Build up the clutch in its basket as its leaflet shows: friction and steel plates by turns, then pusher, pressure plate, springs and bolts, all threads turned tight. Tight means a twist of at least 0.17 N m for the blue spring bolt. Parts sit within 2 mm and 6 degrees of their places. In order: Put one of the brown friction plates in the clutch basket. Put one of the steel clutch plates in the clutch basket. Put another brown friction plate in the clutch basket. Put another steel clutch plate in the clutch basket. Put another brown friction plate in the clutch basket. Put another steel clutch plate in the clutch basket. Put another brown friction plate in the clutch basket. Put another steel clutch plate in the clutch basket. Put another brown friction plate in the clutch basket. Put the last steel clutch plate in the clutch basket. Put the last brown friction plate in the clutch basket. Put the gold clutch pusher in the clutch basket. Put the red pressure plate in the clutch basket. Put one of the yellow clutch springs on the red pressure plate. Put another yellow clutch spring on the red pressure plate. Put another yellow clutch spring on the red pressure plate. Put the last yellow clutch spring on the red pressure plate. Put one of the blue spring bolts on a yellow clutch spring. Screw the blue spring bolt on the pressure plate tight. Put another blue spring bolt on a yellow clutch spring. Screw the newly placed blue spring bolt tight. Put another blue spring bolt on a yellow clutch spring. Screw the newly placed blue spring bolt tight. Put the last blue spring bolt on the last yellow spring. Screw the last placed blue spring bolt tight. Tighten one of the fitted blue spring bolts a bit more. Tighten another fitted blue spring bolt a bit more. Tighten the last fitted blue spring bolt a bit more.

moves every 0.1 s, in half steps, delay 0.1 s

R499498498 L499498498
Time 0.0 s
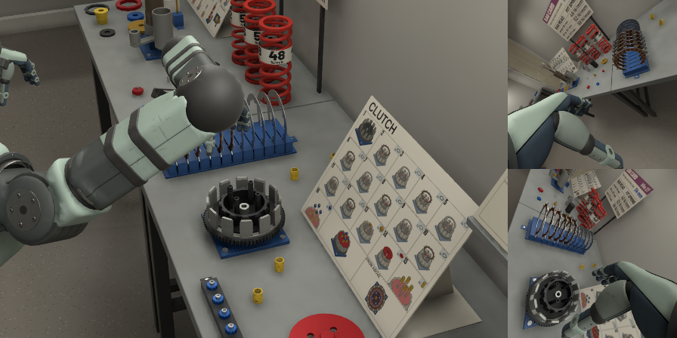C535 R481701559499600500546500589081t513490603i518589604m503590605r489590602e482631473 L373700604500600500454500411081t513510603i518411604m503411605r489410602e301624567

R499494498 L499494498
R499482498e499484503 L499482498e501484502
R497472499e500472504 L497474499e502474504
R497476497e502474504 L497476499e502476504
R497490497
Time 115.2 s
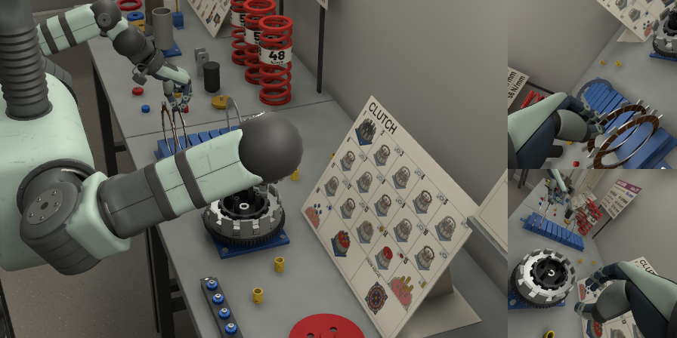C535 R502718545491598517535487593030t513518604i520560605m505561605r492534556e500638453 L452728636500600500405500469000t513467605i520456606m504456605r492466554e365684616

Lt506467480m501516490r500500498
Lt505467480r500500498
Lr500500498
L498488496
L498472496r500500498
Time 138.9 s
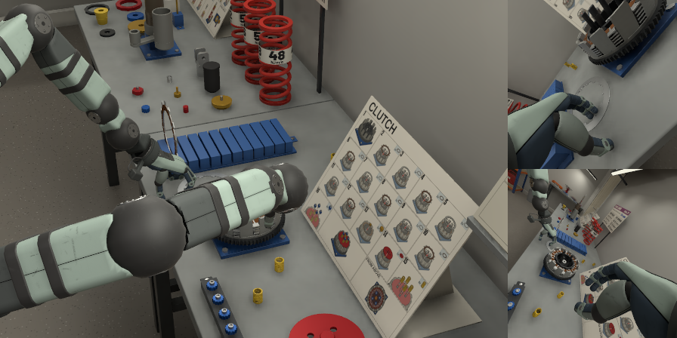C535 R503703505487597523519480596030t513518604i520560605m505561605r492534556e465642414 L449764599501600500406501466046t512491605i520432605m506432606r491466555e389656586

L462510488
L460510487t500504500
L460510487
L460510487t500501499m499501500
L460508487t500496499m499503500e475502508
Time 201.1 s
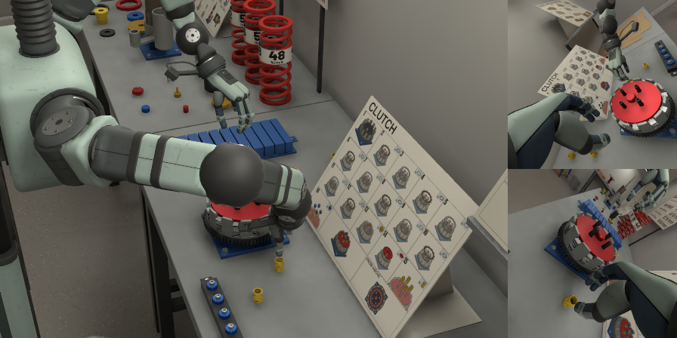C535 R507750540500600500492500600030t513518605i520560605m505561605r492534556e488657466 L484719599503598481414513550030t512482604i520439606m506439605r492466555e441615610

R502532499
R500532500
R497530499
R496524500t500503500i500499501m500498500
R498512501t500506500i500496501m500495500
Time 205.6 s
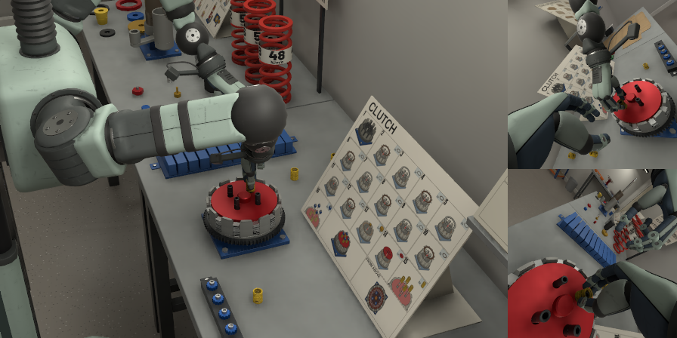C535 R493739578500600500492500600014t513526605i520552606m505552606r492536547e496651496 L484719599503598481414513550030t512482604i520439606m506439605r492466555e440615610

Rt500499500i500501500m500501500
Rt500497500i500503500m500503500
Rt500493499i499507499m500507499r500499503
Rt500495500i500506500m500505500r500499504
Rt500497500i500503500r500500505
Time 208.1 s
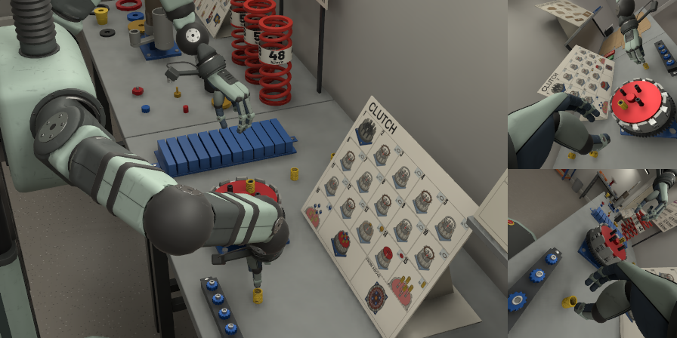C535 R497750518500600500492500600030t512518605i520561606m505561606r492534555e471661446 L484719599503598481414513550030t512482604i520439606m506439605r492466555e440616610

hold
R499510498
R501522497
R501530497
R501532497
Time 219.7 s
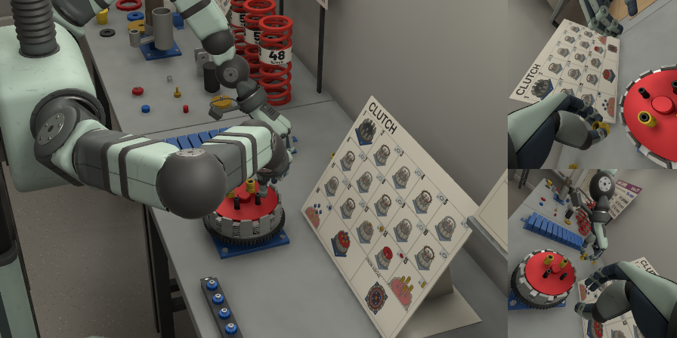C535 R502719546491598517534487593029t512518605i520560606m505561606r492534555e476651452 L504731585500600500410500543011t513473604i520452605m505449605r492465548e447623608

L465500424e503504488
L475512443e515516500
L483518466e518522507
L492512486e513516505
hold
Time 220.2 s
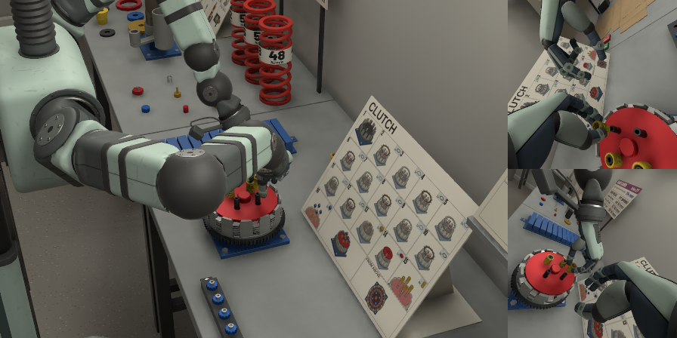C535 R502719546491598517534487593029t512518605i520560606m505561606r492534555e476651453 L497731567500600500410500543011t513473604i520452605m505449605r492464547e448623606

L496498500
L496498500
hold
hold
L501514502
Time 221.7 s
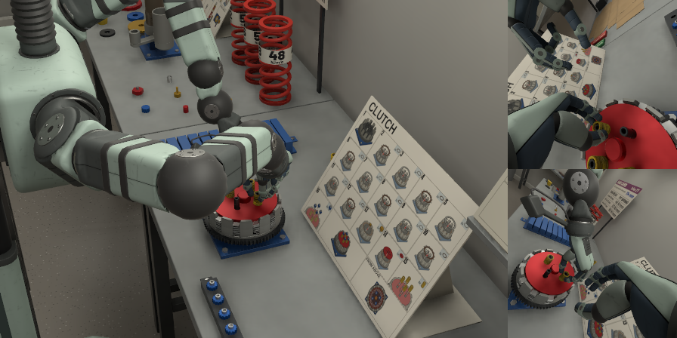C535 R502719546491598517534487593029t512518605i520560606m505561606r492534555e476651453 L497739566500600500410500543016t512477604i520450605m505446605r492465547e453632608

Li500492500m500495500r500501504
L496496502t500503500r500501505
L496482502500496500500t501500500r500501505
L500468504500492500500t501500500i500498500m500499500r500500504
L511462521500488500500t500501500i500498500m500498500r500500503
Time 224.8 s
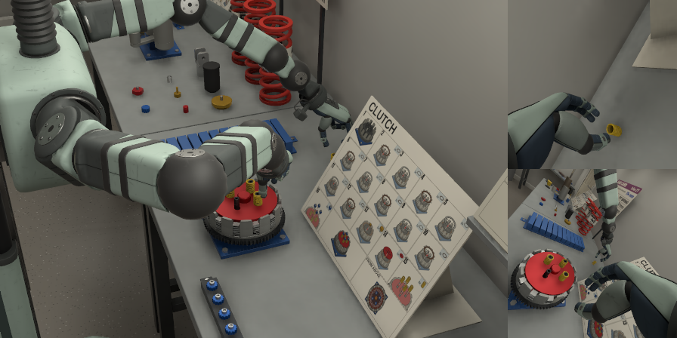C535 R502719546491598517534487593029t512518605i520560606m505561606r492534555e475651452 L542753633500600500400500492030t513482604i520440605m505439606r492466555e459663629

L497532499
L497526499t500498500i500501500m500502500
L496514502t500495500i500504500m500506500
L496504502
Lt500496500i500504500m500506500
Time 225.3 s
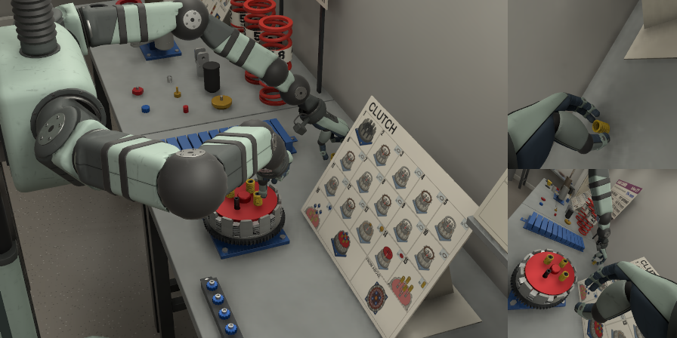C535 R502719546491598517534487593029t512518605i520560606m505561606r492534555e475651452 L542761633500600500400500492027t513480604i520441605m505441606r492466555e460670628

Lt500496500i500504500m500506499
Li500504500m500506499
Lt500496500i500504500m500505500
Lt500501500i500504500m500499500
Li500504500m500499500
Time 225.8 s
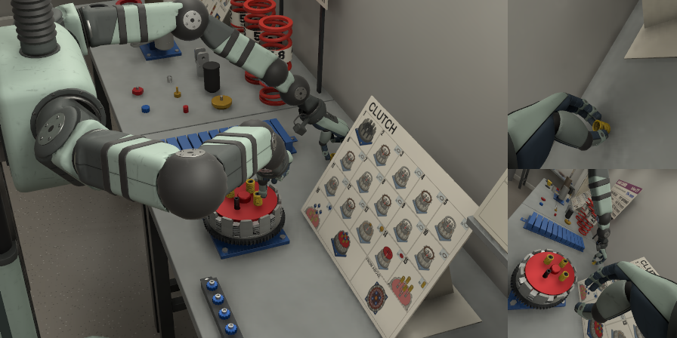C535 R502719546491598517534487593029t512518605i520560606m505561606r492534555e475651452 L542761633500600500400500492015t513476605i520447605m505449606r492466555e460670628

Li500504500
Li500505500
Lt500498500i499500500m500501500
Lt500492499i499501499m500503499
Lt501491498i499501499m500504498r500500498
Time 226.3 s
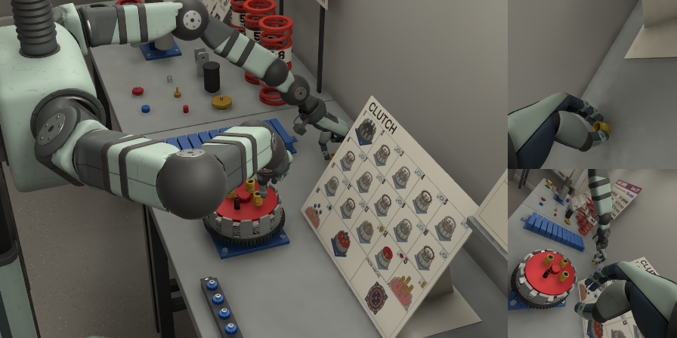C535 R502719546491598517534487593029t512518605i520560606m505561606r492534555e475651452 L542761633500600500400500492015t513477605i520451606m505448606r492466555e460670628

Lt501493498i500503499
Lt501492498i499505499m499505499r500500497
Lt501491497i499506498m499505498
Lt501490497m500506498r500500498
Lm500505498r500500498
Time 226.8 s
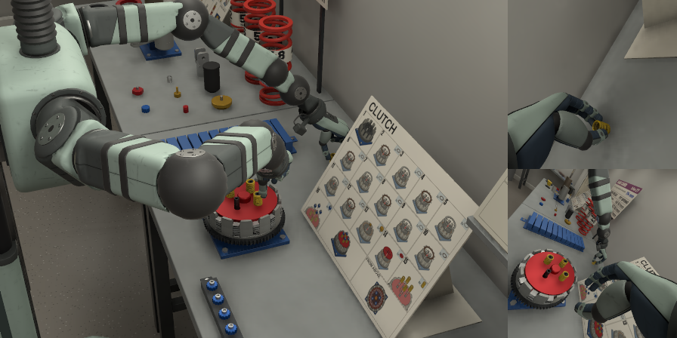C535 R502719546491598517534487593029t512518605i520560606m505561606r492534555e475651452 L542761633500600500400500492012t513475604i520451605m505449605r492466552e460670628

Lr500500498
L496496502r500500498
L496482502500504500500
L496466500500508500500r500499498
L491452493500510500500
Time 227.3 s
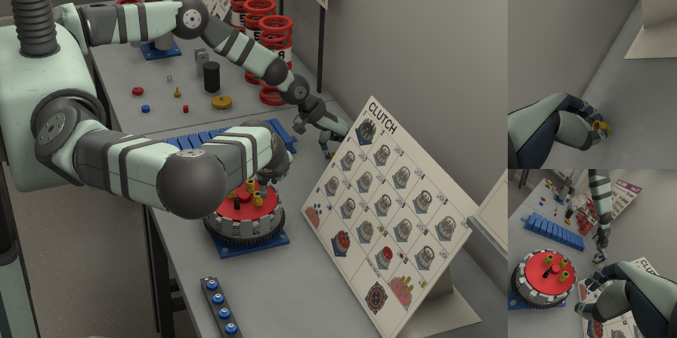C535 R502719546491598517534487593029t512518605i520560606m505561606r492534555e475651452 L542760633500600500400500493012t513475604i520451605m505450605r492466549e460669628

L481444482500512500500
L467442464500514500500
L451446447500514500500t500490497r500499499e483426505
L442452436500512500500
L440458432498512501500t500489497i499506498m500506498
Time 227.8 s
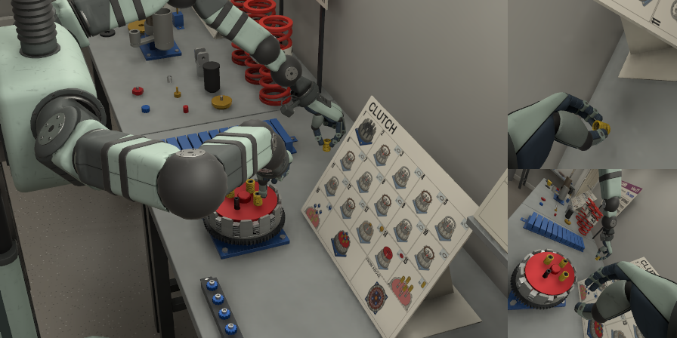C535 R502719546491598517534487593029t512518605i520560606m505561606r492534555e475651452 L536745625501600500400501505012t513475604i520451605m505449605r492465548e457651630

L439462430499514503500t501488497m500506497
L438468427501514502500t501486496i499507498m500507497
L435472426500514500500
L436472427498516501500t501490497i499505498m500505498
L436474427498516501500t501489497
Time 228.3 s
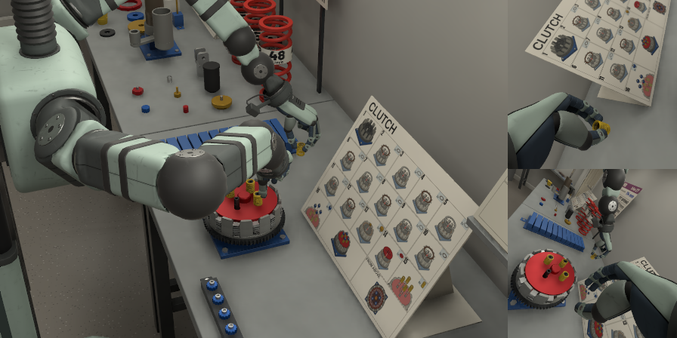C535 R502719546491598517534487593029t512518605i520560606m505561606r492534555e475651452 L519735604501600500402500518011t512474604i520452605m505450605r492464547e451634626

L435476426500514500500t501490497
L435478426500514500500
L437482425501516502500
L436486423499516503500e491480469
L435492426498512501500e494484466
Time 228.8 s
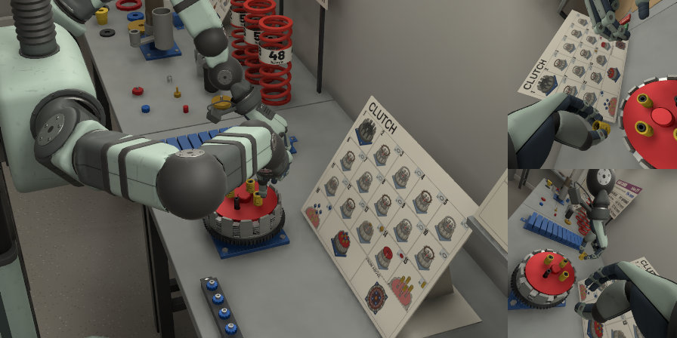C535 R502719546491598517534487593029t512518605i520560606m505561606r492534555e476651452 L500729581500600500406500534012t512475604i520452605m506450605r492464547e446622615

L439500430500512500500e500492459
L445510439500512500500e504500459
L459514455500508500500
L475516474500504500500
L488510488
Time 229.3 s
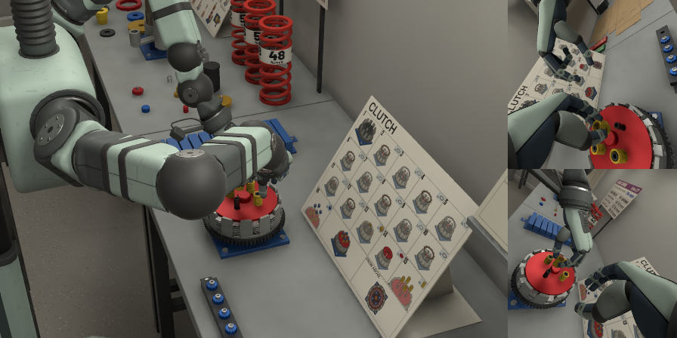C535 R502719546491598517534487593029t512518605i520560606m505561606r492534555e476651453 L487730565500600500409500543012t512475604i520452605m506450605r492464547e446621606

hold
hold
hold
L499512498
L500526496
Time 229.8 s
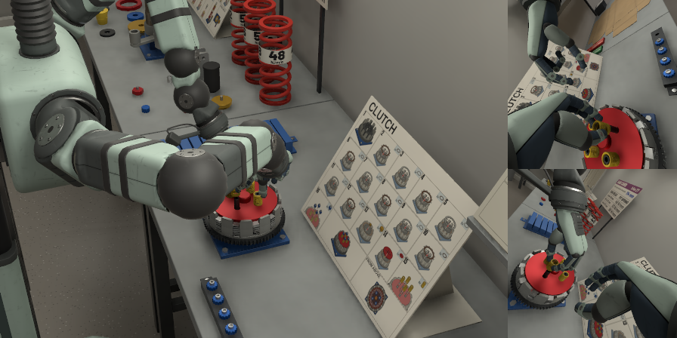C535 R502719546491598517534487593029t512518605i520560606m505561606r492534555e476651453 L486732563500600500410500543012t512475604i520452605m506450605r492464547e448623604

L501532497e527534508
L498532501t501492498i499503499m499504498e528538525
L497520503t500497500i500501500m500501500
L496506502t500501500i500499500m500499500
L497500499
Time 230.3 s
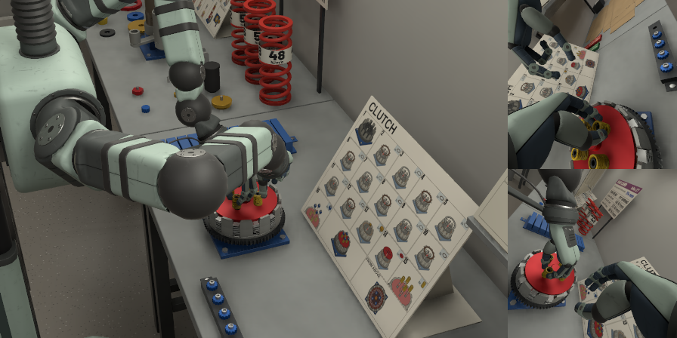C535 R502719546491598517534487593029t512518605i520560606m505561606r492534555e476651453 L486739563500600500410500543012t512475604i520451605m505449605r492464547e452630607

Lt500501500i500499500m500499500
Li500499500m500499500
Lt500503500i500497500m500497500
Lt500505500i500492500m500494500r500501502
Lt501504500r500501504
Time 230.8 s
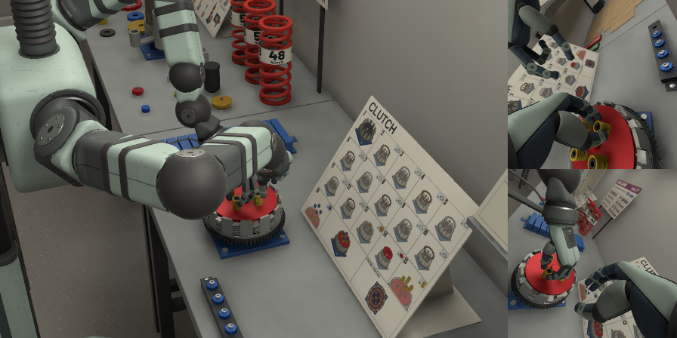C535 R502719546491598517534487593029t512518605i520560606m505561606r492534555e476651453 L486739563500600500410500543017t512477605i520449605m505447606r492464547e453630606

L496498502t501502500r500501504
L496488502t501499500r500501505
L498476501r500501505
L498462501
L498454501
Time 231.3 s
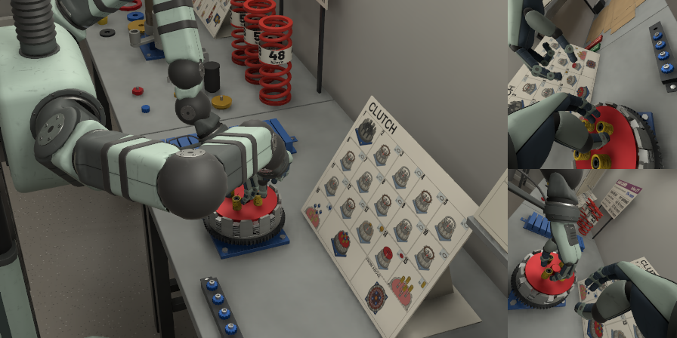C535 R502719546491598517534487593029t512518605i520560606m505561606r492534555e476651453 L486737563500600500410500543026t513480605i520442605m505442606r492466553e451628607

L496458502
L496468502
L498482501
hold
L498498501
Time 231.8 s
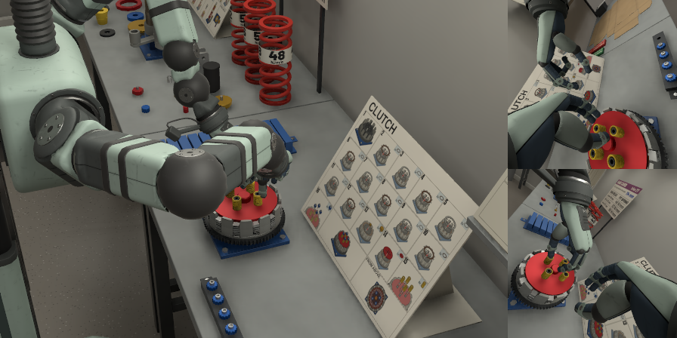C535 R502719546491598517534487593029t512518605i520560606m505561606r492534555e476651453 L486728563500600500410500543025t513480605i520442605m505442606r492466555e446621608

hold
hold
B497506500
B492517500
B486529500
B481540501
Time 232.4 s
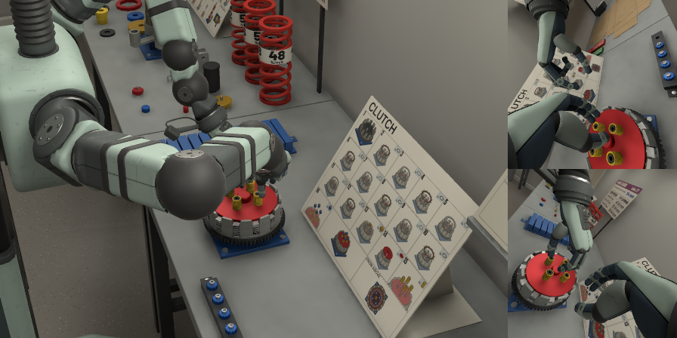C535 R501719547491598518535486593029t512518605i520560606m505561606r492534555e473651455 L484728564500600501410499543025t513480605i520442605m505442606r492466555e443621611

B478548501
B475553500
B475553500
B476551500
B478546500
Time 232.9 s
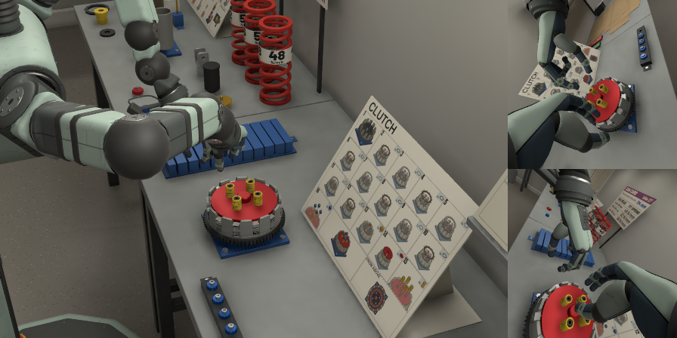C535 R479718570491598517534487593029t512518605i520560606m505561606r492534555e453651476 L463727587500600500410500543025t513480605i520442605m505442606r492466555e423621632

B482538500
B487528500
B493516500
hold
hold
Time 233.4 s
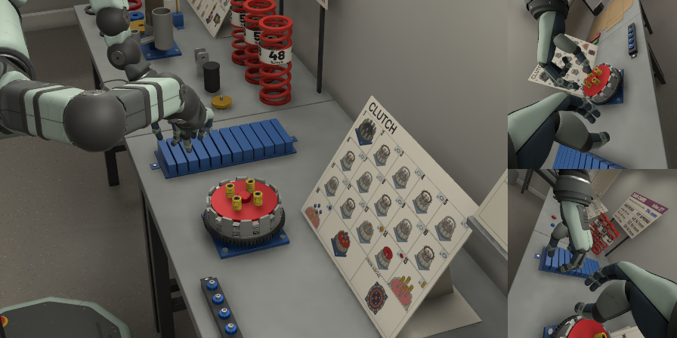C535 R464718585492598517534487593029t512518605i520560606m505561606r492534555e438651491 L448727602500600500410500543025t513480605i520442605m505442606r492466555e408621646

hold
hold
hold
hold
hold
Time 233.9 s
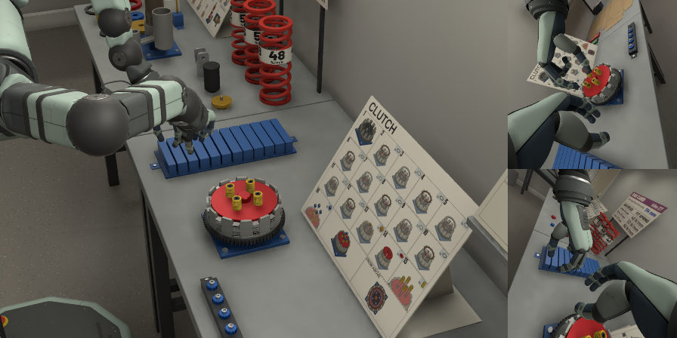C535 R465719584491598517534487593029t512518605i520560606m505561606r492534555e439651490 L449728601500600500410500543025t513480605i520442605m505442606r492466555e408621646

hold
hold
hold
R499504487497502499500 L500488515497504499500t500502500i500498500m500498500
R502512469497506499500 L507476532492508497500
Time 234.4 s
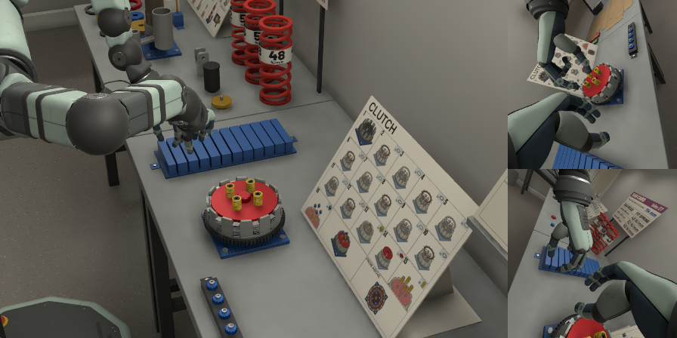C535 R465719584491598517534487593029t512518605i520560606m505561606r492534555e439651490 L449728601500600500410500543025t513480605i520442605m505442606r492466555e408621646

R505520450496510500500 L513462549488510497500
R507528431493512499500 L516452563486514497500
R508534418492514497500 L520442572482518495500
R510536413492514497500 L523438577482520495500
R511538410492514497500 L520442576482518495500
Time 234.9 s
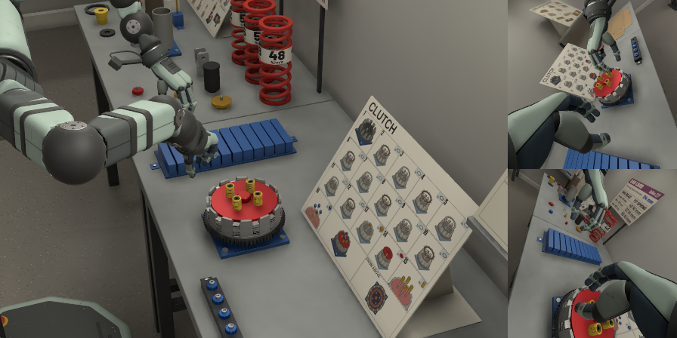C535 R468726568494599513543490590030t512518605i520560606m505561606r492534555e429660480 L453717614503599488416509553029t513482605i520440605m505440606r492466555e400620670

R512538408490516498500 L519448568483516496500
R510538408490516498500 L516460552488512497500
R511538410490516498500 L509472535492508497500
R513540409490516498500 L503486518
R513538414490516498500 L501496506498502501500
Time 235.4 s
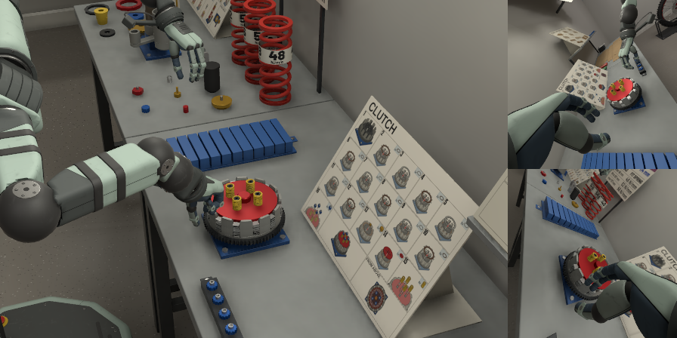C535 R472737542498600506556496583030t512518605i520560606m505561606r492534555e412679472 L458704630504597475424520562029t513482605i520440605m505440606r492466555e388623687

R510536428490514498500
R507536445493510499500
R503534466497506499500
R500530480
R499516492
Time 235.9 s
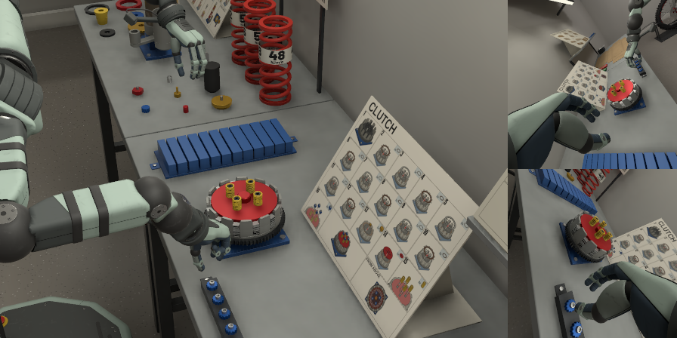C535 R475748524500600501565500576030t512518605i520560606m505561606r492534555e403686471 L459704630504596474425520562029t513482605i520440605m505440606r492466555e388623688

hold
hold
hold
hold
R500510500
R503522497
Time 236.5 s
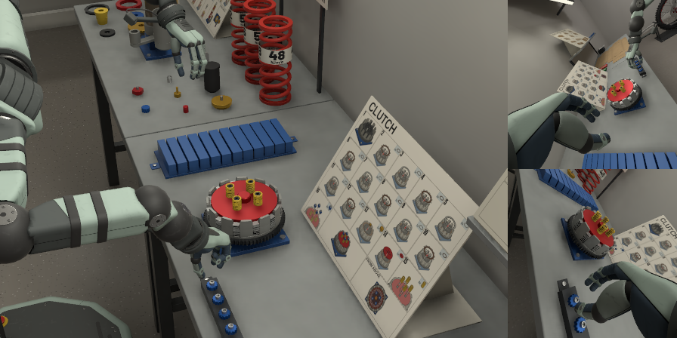C535 R475750522500600501565500576030t512518605i520560606m505561606r492534555e403686471 L459704630504596474424520562029t513482605i520440605m505440606r492466555e388623688

R502528495
R501530497
R499526498
R498520501t500502500i500496500m500497500
R496512502t500506500i500492500m500494500
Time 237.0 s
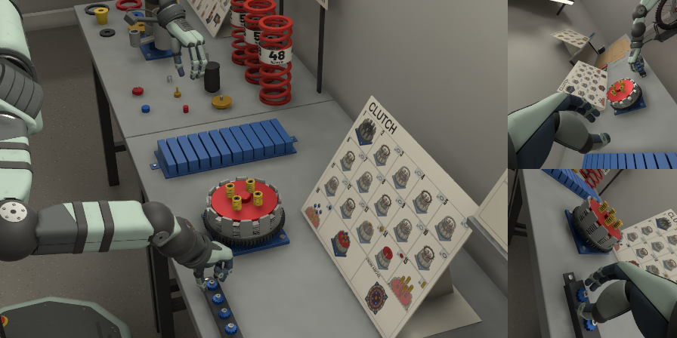C535 R476758521500600500565500576029t512518605i520560606m505560606r492534555e405685471 L459704630504596474424520562029t513482605i520440605m505440606r492466555e388623688

R498504501
Rt500505500m500494499
R496502500498500501500i499497499m500498499
Rt501504499i499494498m500497499
Rt501509497i499492497m500496498r500500498
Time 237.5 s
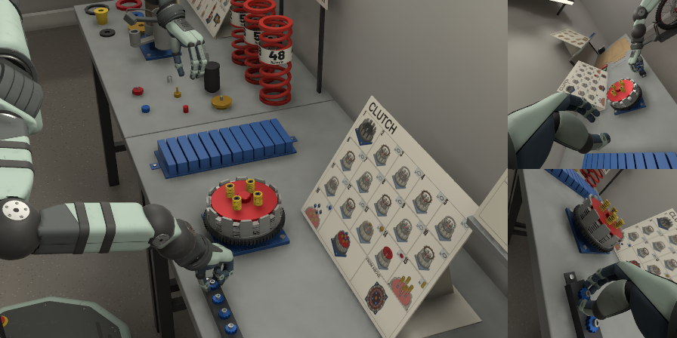C535 R476759522500600500565500576018t512523605i520554606m505554605r492534555e406685471 L459704631504596474424520562029t513482605i520440605m505440606r492466555e388623688

Rt501513496i499492498m500495498
Rr500500498
Rr500500498
Rt502512497m499495499r500500498
Rr500500498
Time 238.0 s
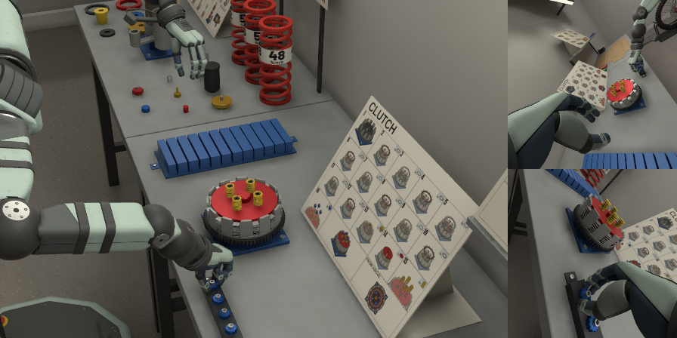C535 R476759522500600500565500576015t511525604i520552606m506553605r492534552e406685471 L459704630504596474424520562029t513482605i520440605m505440606r492466555e388623688

hold
R496500500m500496498r500500498
R496492500
R496484500t502510497r500500498
R498478501m500497499r500501498
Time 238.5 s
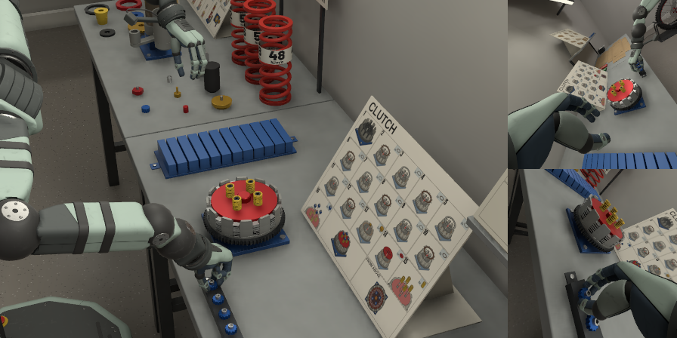C535 R476758521500600500565500576015t512525604i521552606m505552605r492534549e405685471 L459704630504596474424520562029t513482605i520440605m505440606r492466555e388623688

R498476501
R496466502
R496458502500498500500
R499456507500488500500t502511497i498492498r500501499
R503456518500474500500
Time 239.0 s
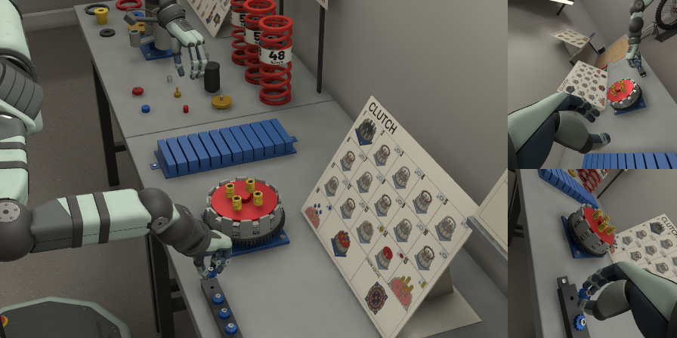C535 R476750522500600500564500577015t512525604i521552606m505552605r492535548e404685471 L459704630504596474424520562029t513482605i520440605m505440606r492466555e388623688

R511460535500446500500
R515464550500420500500
R520464561500408500500
R520464567500406500500t502510497
R517468565500404500500
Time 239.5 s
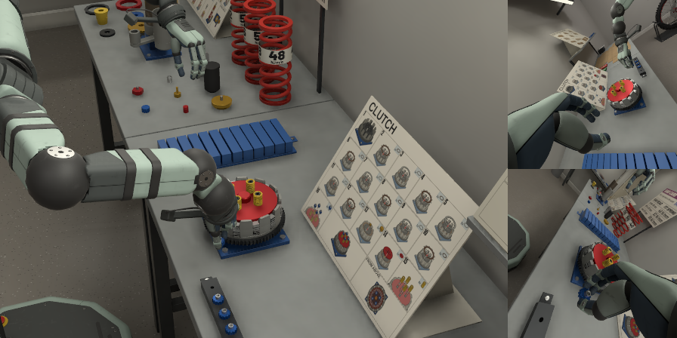C535 R481739536500600500493500600015t512525604i520552606m505552605r492536547e432660482 L459704630504596474424520562029t513482605i520440605m505440606r492466555e388623688

R515474559500402500500
R516478558501402502500
R516478563501402502500
R517478565500402500500
R516478563499402498500
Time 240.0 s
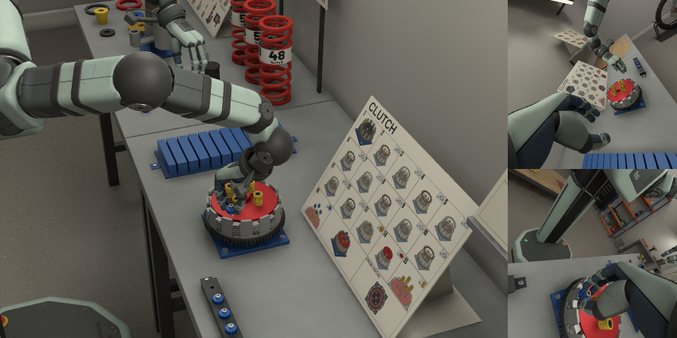C535 R485733551500600500420500560015t512525604i520552606m505552605r492536547e452646514 L459704630504596474424520562029t513482605i520440605m505440606r492466555e388623688

R514480557500400500500
R515480555500400500500
R519484564499404498500
R521488574500408500500
R517494565500416500500
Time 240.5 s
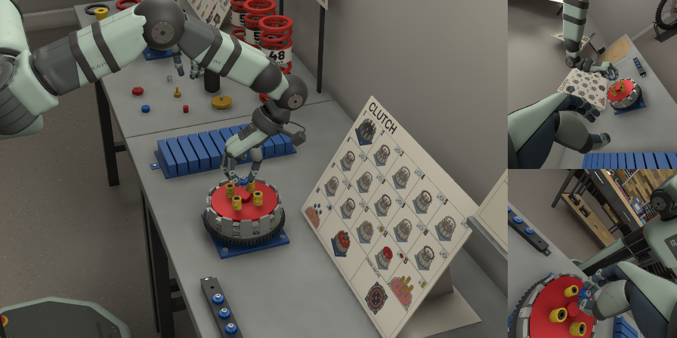C535 R491729568500600499404500470015t512525604i520552606m505552605r492536547e455641558 L459704631504596474424520562029t513482605i520440605m505440606r492466555e388623688

R512502547502428499500
R506512530502454499500
R503518516502482499500e508538509
R501514506e511528495
Re507514495
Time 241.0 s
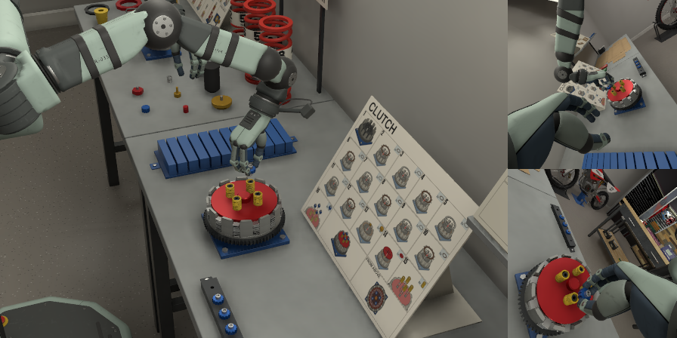C535 R493731578501600499427500431015t512525604i520552606m505552605r492536547e452650574 L458704631504596474424520562029t513482605i520440605m505440606r492466555e388623688

hold
hold
R497498499500500500500t501510497i499492497
hold
R497504497
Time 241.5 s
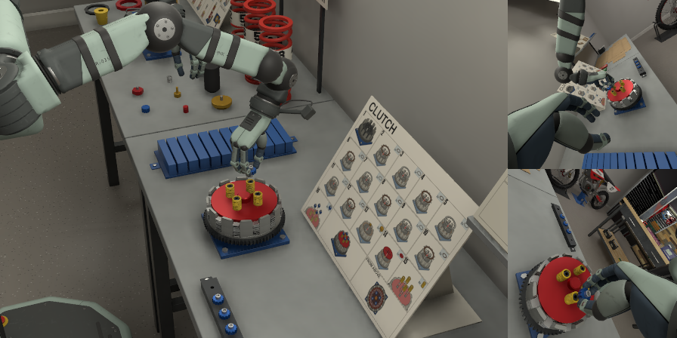C535 R494731578500600500427500431015t512525604i520552606m505552605r492536547e452651573 L459704631504596474424520562029t513482605i520440605m505440606r492466555e387623688

R496512495t501511497
R496518495
R497520497t502512497
R497514499
R497506499
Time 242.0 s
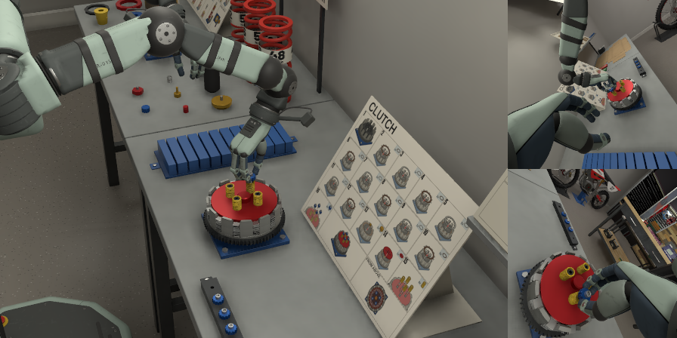C535 R493736578500600500427500431015t511525604i520552606m505552605r492536547e453653574 L459704631504596474424520562029t513482605i520440605m505440606r492466555e387623688

hold
hold
R498502501501548502500e533534444
R501502502500596500500
R504500498502612499500
R500500500502614499500t503509497i498491497m500496498
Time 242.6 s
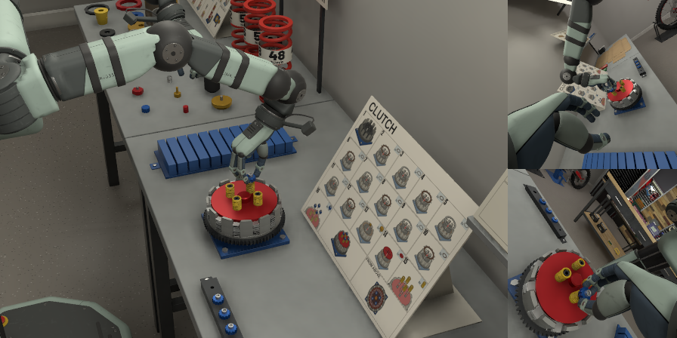C535 R494736578500600499408500461014t511526604i521553606m505553605r492536547e457657564 L459704631504596474424520562029t513482605i520440605m505440606r492466555e388623688

R499500498502614499500
R499500498500614500500
R499500498500614500500t503512497i498490497m500495499
R499500498501614497500
R497500499501614497500t503513496m500495498
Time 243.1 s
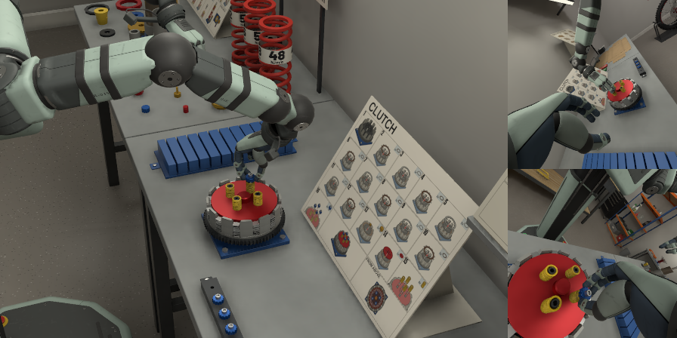C535 R494736578500600499423500564014t511525604i521552605m505552604r492536547e459650539 L459704631504596474424520562029t513482605i520440605m505440606r492466555e388623688

R497500499500614500500i497490497
R497502499500612500500
R497500499499612498500t504512497m500496499
R496500500499612498500
R496502500499612498500e490488487
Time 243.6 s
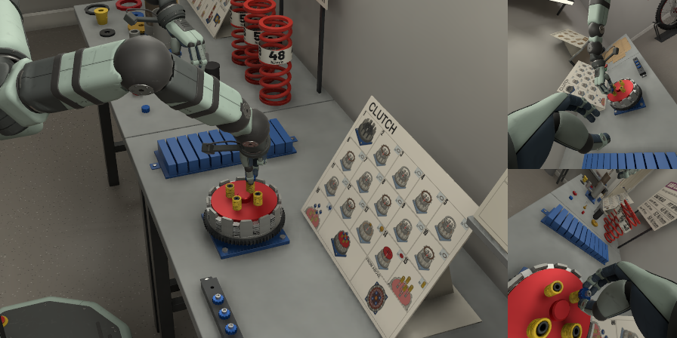C535 R494736578500600500521500598014t511525604i520552606m505552604r492536547e452641517 L459704631504596474424520562029t513482605i520440605m505440606r492466555e388623688

R496502500499606498500
R496500500499596498500
R496500500499592498500t504510497i498491497m500497498
R498500501500592500500i498492497
R498500501500592500500t503508498m501498499
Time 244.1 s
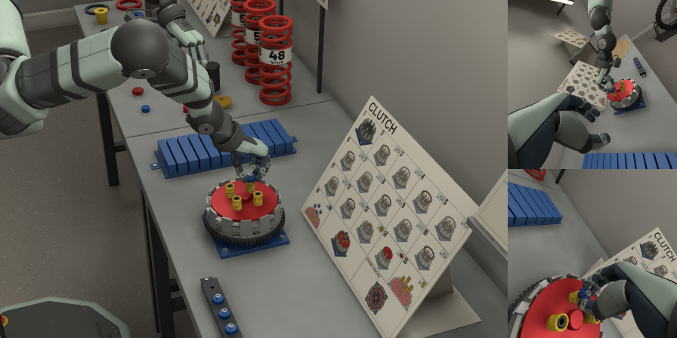C535 R494736578500600501596500528015t512525604i520553606m505552605r492536547e453635530 L459704631504596474424520562029t513482605i520440605m505440606r492466555e388623688

R499500503497596499500t502509497
R499498503497602499500t502513496i498490497m500496499
R499498503497608499500t503514496
R498500501499612498500t503515496e488532614
R498500501500614500500m500496498e475528618
